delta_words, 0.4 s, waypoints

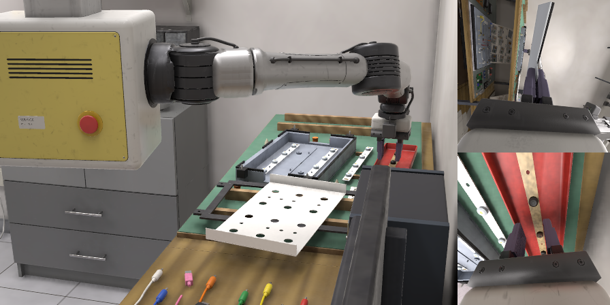R 412 529 1577, 0 100 0, 93 0 -37, 34. L -512 489 1799, 99 -2 14, -2 -100 0, 2. Base. Camera 586, -1 31 95, 100 2 0

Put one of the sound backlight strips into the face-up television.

R left 73 up 4 away 31 cw 2 L up 1 tipnear 1 tipright 1 close 2 B500500500
